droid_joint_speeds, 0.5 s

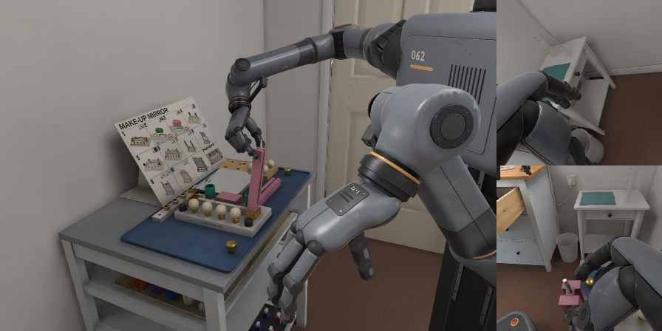R joints -35 87 23 112 136 -66 -27, 362 -357 1002, -40 46 -79, 80 60 -5, 13, tips 16 26 123, 25 67 125, 6 45 64, -14 42 56. L joints 5 0 -12 140 -7 -108 9, 452 203 1042, 0 0 -100, -100 0 0, 96, tips 17 13 122, 29 -106 123, 6 -107 125, -18 -107 121. Torso joints 712. Camera 627 522 1346, -24 -89 -38, -96 28 -4

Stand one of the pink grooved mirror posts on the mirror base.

[0.69, 0.08, -0.69, -0.24, 0.04, -0.13, 0.12, 0.99, 0.002, 0.000, -0.002, 0.000, 0.000, 0.000, 0.000, 0.000, 0.000, 0.000, 0.000, 0.000, 0.00, 0.00, 0.00, 0.00, 0.00, 0.00, 0.00, 0.00, 0.000, 0.000, 0.000, 0.000, 0.000, 0.000, 0.000, 0.000, 0.000, 0.000, 0.000, 0.000, 0.001]
